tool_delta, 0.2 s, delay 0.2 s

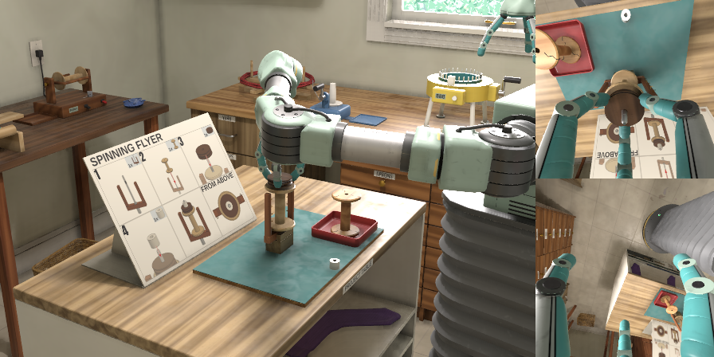R 619 332 1744, 0 100 0, -67 0 -75, 142, tips 0 -82 147, 71 41 147, -71 41 147. L 25 556 1462, 0 100 0, -16 0 -99, 47, tips 0 31 145, 27 -16 146, -28 -16 146. Base. Camera 745, 0 36 93, 100 0 0

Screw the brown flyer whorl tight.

R500500500500500500500 L500500499500500619486t500468484i460524472m540524472 B500500500
